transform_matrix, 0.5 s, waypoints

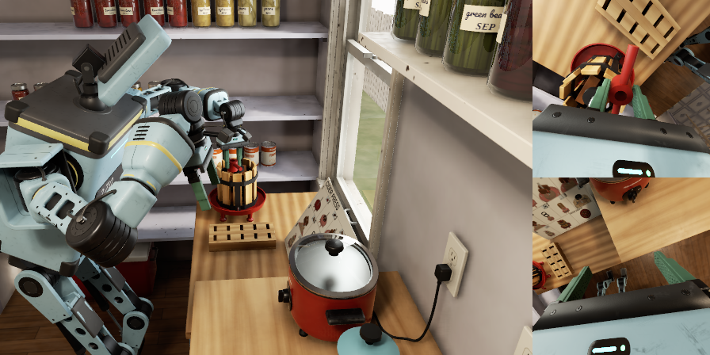R 443 -234 490, 26 0 -97, 0 -100 0, 110. L 401 398 259, 0 -2 -100, -83 -55 2, 38. Base. Camera 638 -1146 1004, -6 89 -46, 100 8 1
right matrix: 0.966 0.002 0.258 0.443 0.001 -1.000 0.000 -0.234 0.258 0.000 -0.966 0.490; gripper: 0.110
left matrix: 0.551 -0.835 -0.004 0.401 -0.834 -0.551 -0.021 0.398 0.016 0.015 -1.000 0.259; gripper: 0.038
base: 0.000 0.000 0.000

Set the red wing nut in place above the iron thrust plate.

right matrix: 0.966 0.001 0.258 0.443 0.001 -1.000 0.000 -0.234 0.258 0.000 -0.966 0.490
left matrix: 0.627 -0.779 0.003 0.402 -0.779 -0.627 -0.014 0.481 0.013 0.007 -1.000 0.276; gripper: 0.028
